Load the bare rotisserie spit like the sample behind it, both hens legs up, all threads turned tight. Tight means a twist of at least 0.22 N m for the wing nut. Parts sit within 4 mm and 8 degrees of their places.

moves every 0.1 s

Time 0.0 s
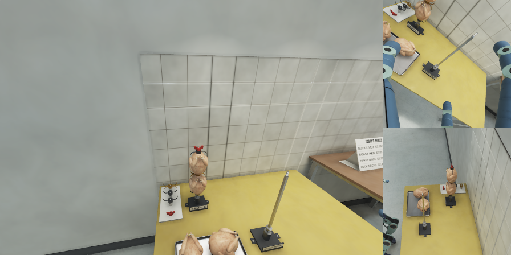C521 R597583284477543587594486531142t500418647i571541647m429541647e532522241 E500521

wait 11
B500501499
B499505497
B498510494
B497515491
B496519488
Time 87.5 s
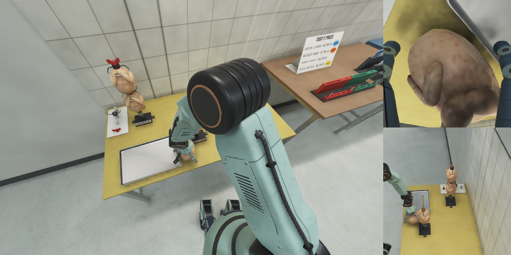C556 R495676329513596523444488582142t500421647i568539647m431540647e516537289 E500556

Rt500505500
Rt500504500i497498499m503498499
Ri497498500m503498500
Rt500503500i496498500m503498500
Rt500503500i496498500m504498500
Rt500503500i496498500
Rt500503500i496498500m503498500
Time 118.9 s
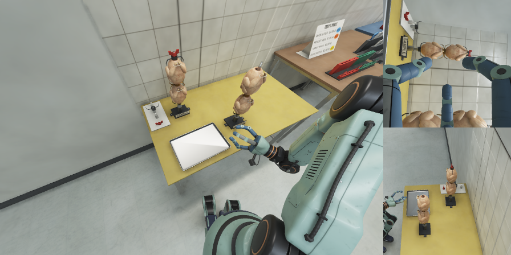C556 R554631329415493552526408529053t500465647i530517647m470517646e600549298 E500556

B485539492
B486539492
B486539492
B486538492
B486537492
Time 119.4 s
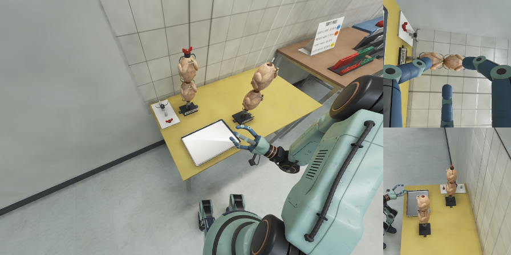C556 R554631329415493552526408529053t500465647i530517647m470517646e600549298 E500556

B487536493
B487535493
B487534493
B488534493
B488532493
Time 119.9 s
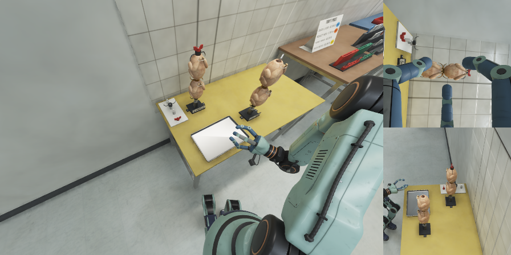C556 R554631329415492552526408529053t500465647i530517647m470517646e599549298 E500556

B489530494
B490529494
B490528494
B490525495
B491523495
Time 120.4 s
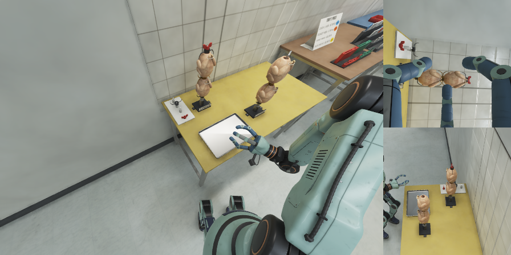C556 R555631329415493552526408529053t500465647i530517647m470517646e599549298 E500556

B492522496
B493520496
B493519496
B494517496
B494514497
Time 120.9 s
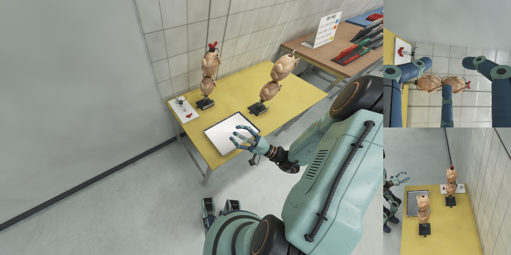C556 R554631329415493552526408529053t500465647i530517647m470517646e599549298 E500556

B495512498
B496510498
B497508498
B498506499
hold
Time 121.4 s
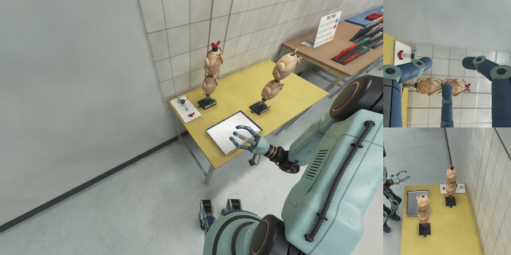C556 R554631329415493552526408529053t500465647i530517647m470517646e598549297 E500556

B500501500
B501503499
B501508498
B502514497
B503520496
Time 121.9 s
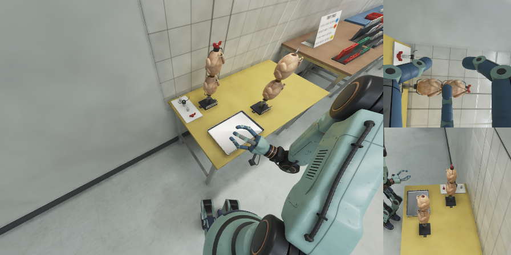C556 R554631329415492552526408529053t500465647i530517647m470517646e598549297 E500556

B504525495
B505528495
B505531494
B506534493
B506535493
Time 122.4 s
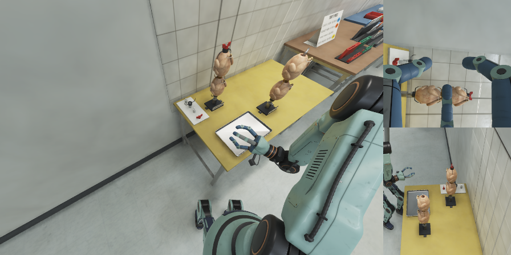C556 R554631329415492552526408529053t500465647i530517647m470517646e597549297 E500556

B506535493
B506534493
B506533494
B505531494
B505527494
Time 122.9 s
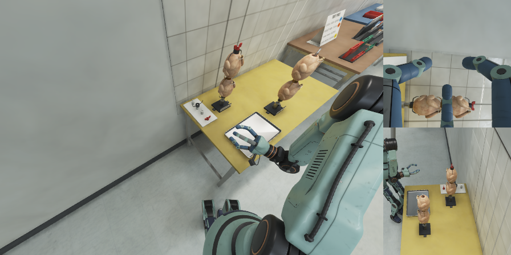C556 R555631329415493552526408529053t500465647i530517647m470517646e599549297 E500556

B504523495
B503518497
B502512498
B501506499
hold
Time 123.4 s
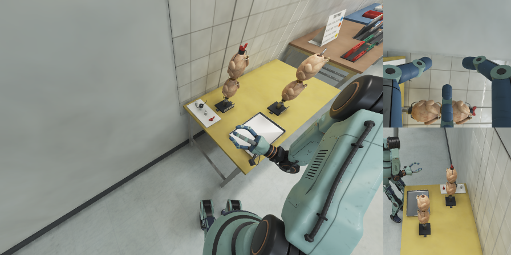C556 R555631329415493552526408529053t500465647i530517647m470517646e598549297 E500556

hold
hold
hold
R499501502502496498500
R499502504504491496500
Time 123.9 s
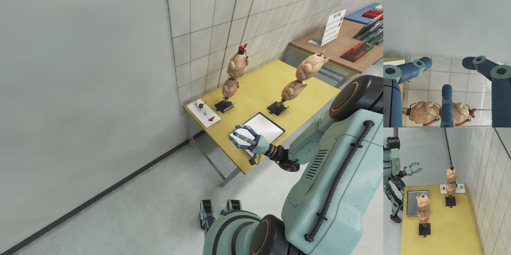C556 R554631329414493550524407528053t500465647i530517647m470517646e597549297 E500556

R499503505505487494500
R498503507507483492500
R497503509509480490500
R497504511510477488500
R496505512510476486500
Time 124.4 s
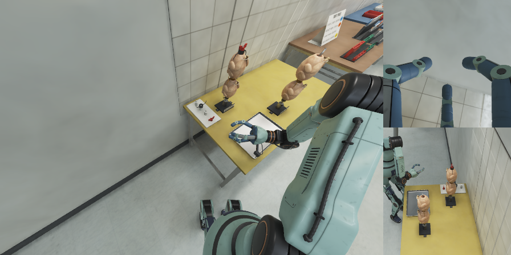C556 R552633333401506513496401516053t500465647i530517647m470517646e593549300 E500556

R495505513510475484500
R494504513511475484500
R493504514511475484500
R492504515510476483500
R491504515509476483500
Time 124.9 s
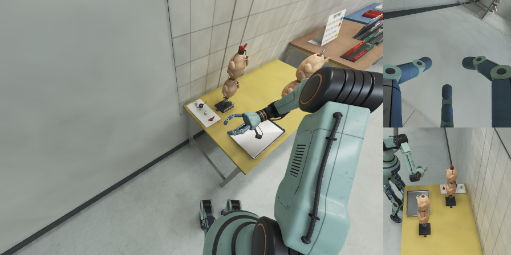C556 R549637340412538471464407487053t500465647i530517647m470517646e581548304 E500556

R490504516510476483500
R490504516510476483500
R489504517510476482500
R488505518510477481500
R487505519510477481500
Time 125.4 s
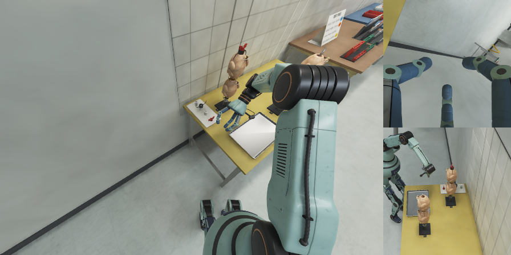C556 R545640347445567450451426455053t500465647i530517647m470517646e566548308 E500556

R486505519510477481500
R485506520510477481500
R484506521510477481500
R484507522510477481500
R484507522510477481500
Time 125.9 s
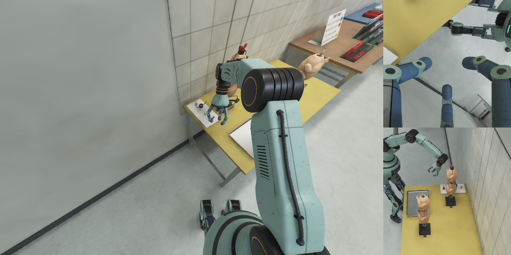C556 R537644360501588453458458420053t500465647i530517647m470517646e548552311 E500556

R483507523511477481500
R482508523511477481500
R482509524511477480500
R481510524511478480500
R481510524511478481500
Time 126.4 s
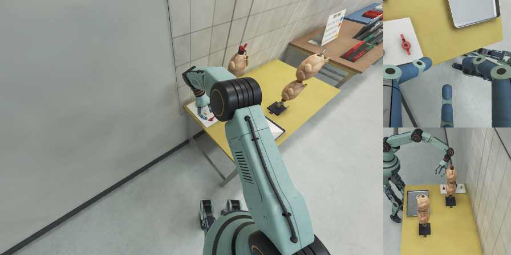C556 R529647373545587479484484403053t500465647i530517647m470517646e529559311 E500556

R482510525511477481500
R482511525511476480500
R482511525511477481500
R483511525510476481500
R483512526510476481500
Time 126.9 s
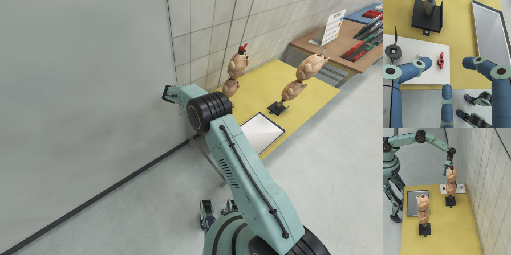C556 R519652390574562526530504405053t500465647i530517647m470517646e514570309 E500556

R484513525509476482500
R486512523508477483500
R488511521507479485500
R491510517505483487500
R493509513504486490500
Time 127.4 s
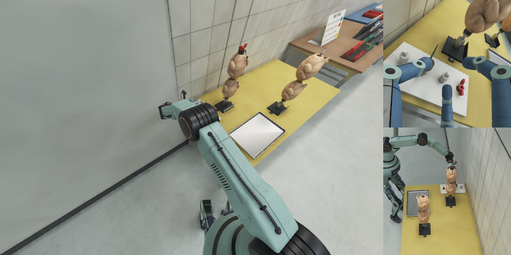C556 R511656402572537558562502422053t500465647i530517647m470517646e507581308 E500556

R495506510503489493500
R498504505501494496500
hold
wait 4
R501500500
hold
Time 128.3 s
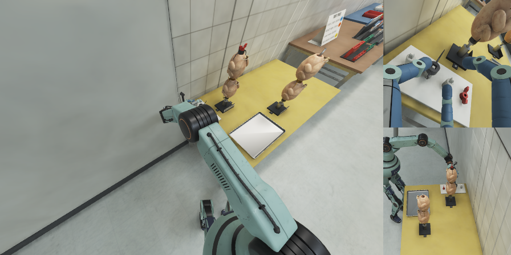C556 R510658404568531566570500428053t500465647i530517647m470517646e507583309 E500556

hold
hold
Rt500484500i492495502m508496502
hold
Ri491495501m509495501
Ri488493499m511493499
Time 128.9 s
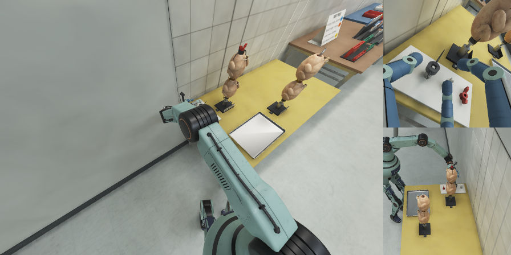C556 R510658404568531566570500428051t500450647i522513648m478513648e507583309 E500556

Ri490495498m510494498
hold
Ri497498499m503498499
hold
hold
R505508504
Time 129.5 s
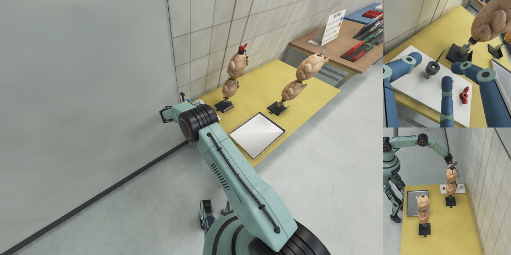C556 R510658404568531566570500428038t500450647i514508647m486508647e507583309 E500556

R510517507
R512522509501501500500
R513522511
R513522511
R513521511
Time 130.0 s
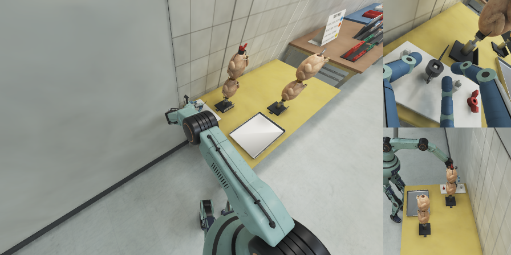C556 R516667409569531565569500427038t500450647i513508647m486508647e509594312 E500556

R511519510
R509516509
R506510506
hold
hold
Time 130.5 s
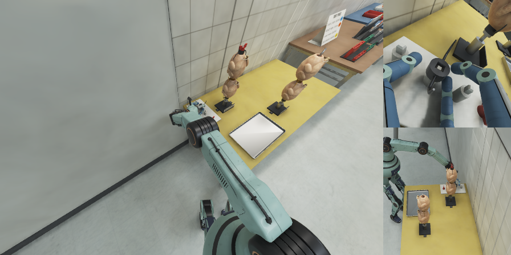C556 R521675413569531566569500427038t500450647i513508647m486508647e512603313 E500556

hold
hold
hold
R499500500
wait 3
Rt500517500i487493495m513493495
hold
Ri487493495m513493495
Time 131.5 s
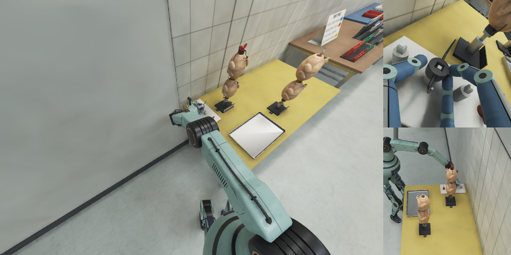C556 R520675413569531566569500428021t500461647i507505645m493505644e512603313 E500556

Rt500508499i487491492m512491493
Rt500512498i486489489m513490491
Rt500517496i488491491m510493493
Rt500521495i493495495m507496496
Rt500525492i489493492m506497496
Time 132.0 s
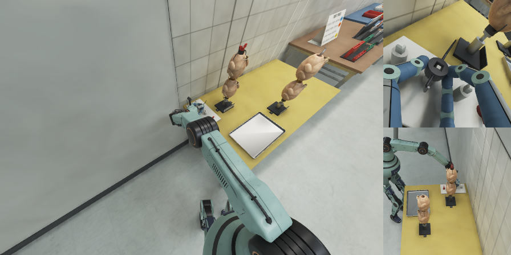C556 R520675413569531566569501428019t500462648i506504645m494504645e512603313 E500556

Rt500528490i486490489m508494494
Rt500528489i487487489m512488490
Rt500528489i488484489m512485489
Rt500528488i490482489m511483489
Ri491480489m510481489
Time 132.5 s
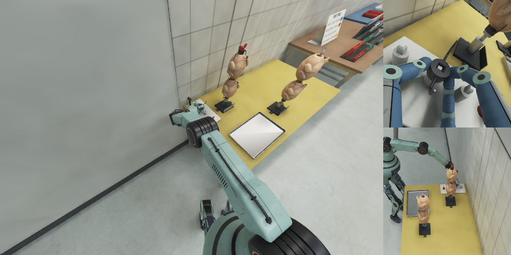C556 R520675413569531566569500428019t500465647i506507645m494507645e512603313 E500556

hold
R500495500
R500486500
R500477500501500500500
R501471498503501501500
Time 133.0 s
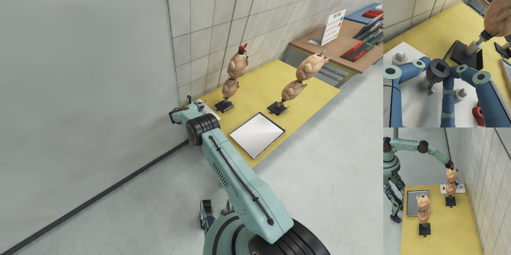C556 R520670413569530566569501428019t500465647i506506645m494506645e512597313 E500556

R504468495508503504500
R508468492514504507500
R512467489520505510500
R515466486524505512500
R517464485525505513500
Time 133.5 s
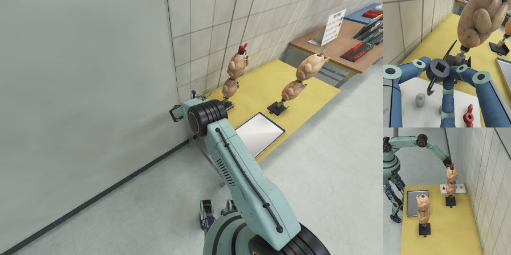C556 R525652408569521569562532428019t500465647i506506645m494506645e514578312 E500556

R518463485526505513500
R519463486526504513500
R520463486526503513500
R521462486526503514500
R522461486527503514500
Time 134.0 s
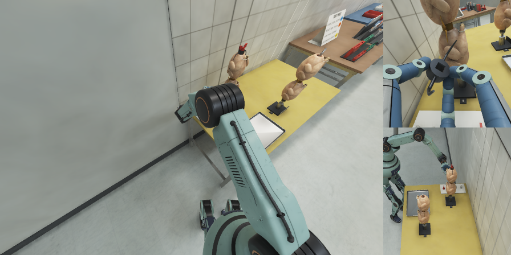C556 R536631400570505571543577452019t500465647i506506645m494506645e520561308 E500556

R523462486527502513500
R524462486527501512500
R525461486527500512500
R526462486526500512500
R526461486527500512500
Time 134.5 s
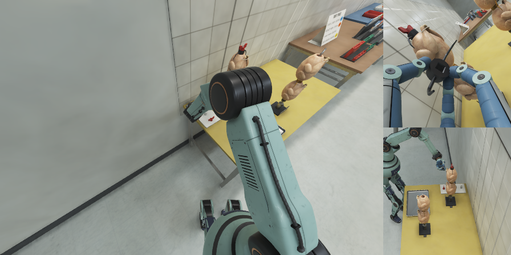C556 R550609393572487568520598497019t500465647i506506645m494506645e528547304 E500556

R527461487528499511500
R526462487527499510500
R526463488526499509500
R524467489524499508500
R521472491521499506500
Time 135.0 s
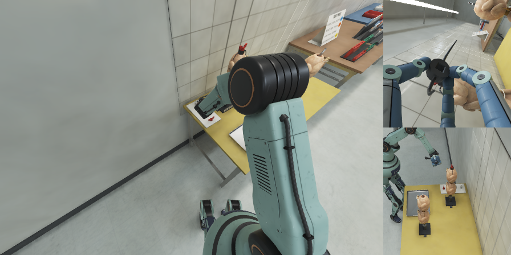C556 R564588386575469559501589545019t500465647i506506645m494506645e536538299 E500556

R516478492516499504500
R513483494513499503500
R508488497509499502500
R504494499
hold
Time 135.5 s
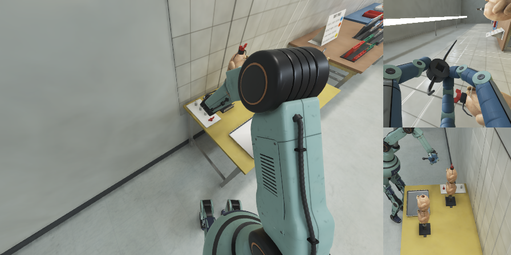C556 R570580383576462553496578562019t500465647i506506645m494506645e539536298 E500556

hold
hold
B500497501
B499493502
B498488503
B498484504
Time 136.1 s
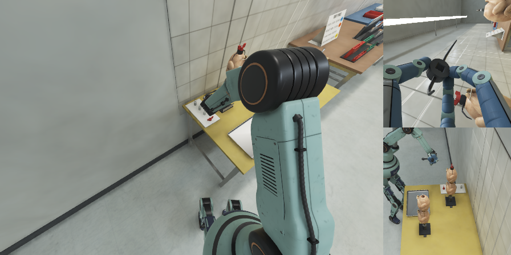C556 R570580383576462553496578562019t500465647i506506645m494506645e539536298 E500556

B498480506
B497476507
B496472508
B496469509
B496467510
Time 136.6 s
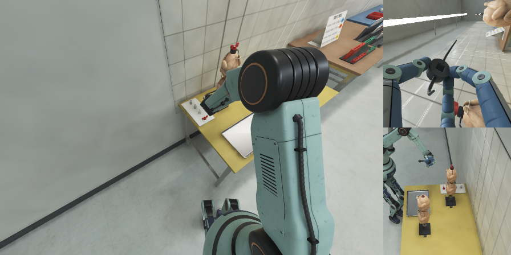C556 R570580383576462553496578562019t500465647i506506645m494506645e538536298 E500556

B496465510
B496463510
B496463510
B496464510
R499500500 B496464510
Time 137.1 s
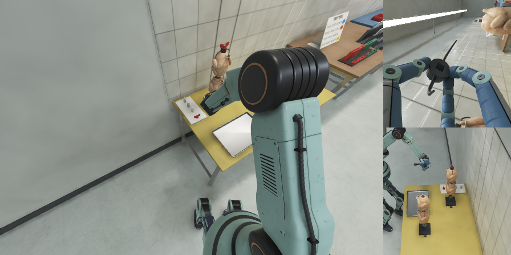C556 R570580383576462553496578562019t500465647i506506645m494506645e537536298 E500556

B496466510
B496467510
B496470509
B497473508
B497477506
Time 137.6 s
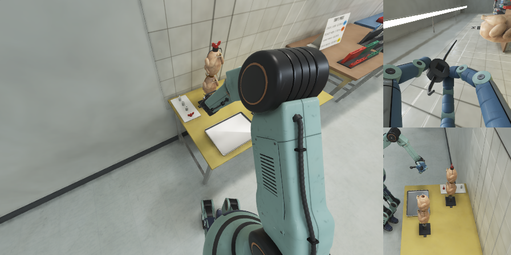C556 R570580383576462553496578562019t500465647i506506645m494506645e538536298 E500556

B498481505
B498485504
B498489503
B499494502
B501498501
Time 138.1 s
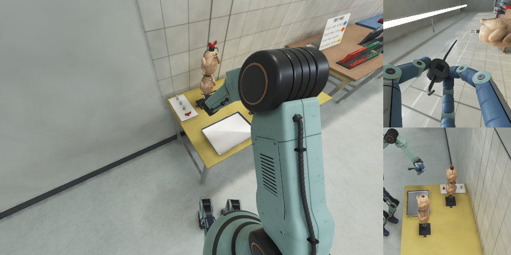C556 R570580383576462553496578562019t500465647i506506645m494506645e539536298 E500556

B504496502
B507491503
B511486505
B515481507
B519477509
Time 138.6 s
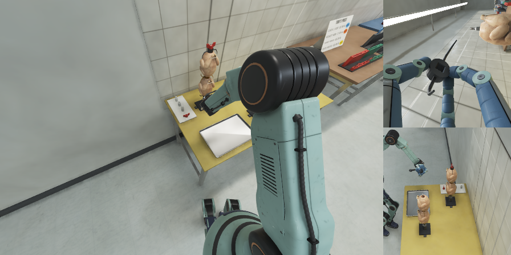C556 R570580383576462553496578562019t500465647i506506645m494506645e538536297 E500556

B522473510
B525470511
B527467512
B529465513
B529464513
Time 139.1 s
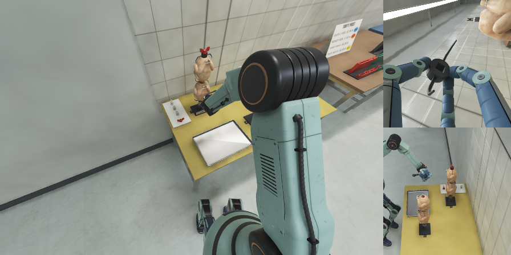C556 R570580383576462553496578562019t500465647i506506645m494506645e537536296 E500556

B530464514
B529464514
B529465513
B527467512
B525469511
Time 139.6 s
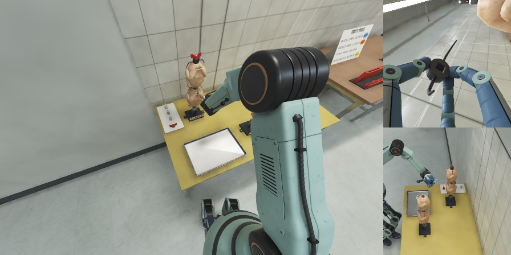C556 R570580383576462553496578562019t500465647i506506645m494506645e537536296 E500556

B523472510
B520476509
B517480508
B513484506
B509488504
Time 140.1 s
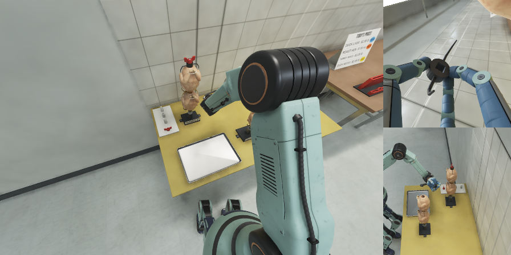C556 R570580383576462553496578562019t500465647i506506645m494506645e538536297 E500556

B505493503
hold
hold
hold
hold
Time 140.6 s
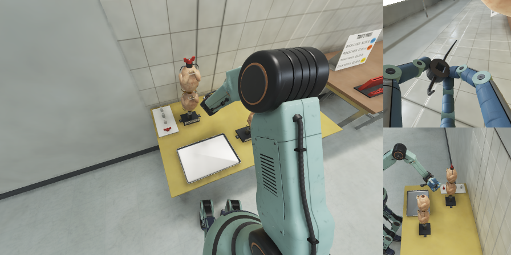C556 R570580383576462553496578562019t500465647i506506645m494506645e539536298 E500556

hold
hold
hold
R504497497504500503500
R509494495508500506500
R514491492512500509500
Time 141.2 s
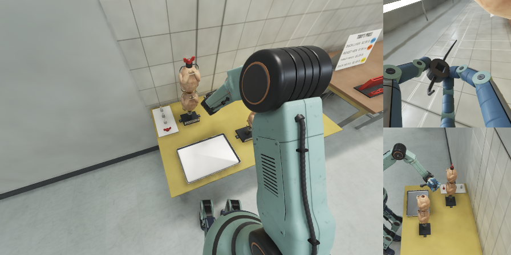C556 R572579381577462551492574567019t500465647i506506645m494506645e540535297 E500556

R517489490516500511500
R520486488521500513500
R523484486524501514500
R525483485526501514500
R524485486526501513500
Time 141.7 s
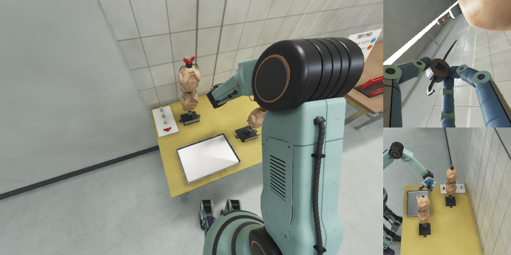C556 R584571374587465536479538590019t500465647i506506645m494506645e544530293 E500556

R520486488524501511500
R517488490520501509500
R513491492515501506500
R510494494512501504500
R505497497506501502500
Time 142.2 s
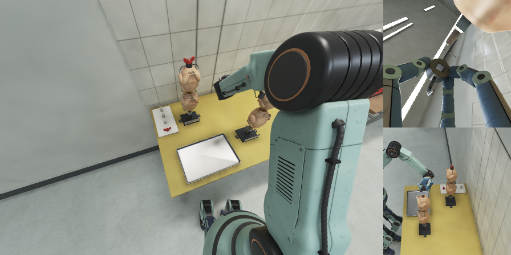C556 R593565369592468522477501597019t500465647i506506645m494506644e547527291 E500556

hold
hold
R500500500500500500500
R500501500
R500507498500499500500
R500513496
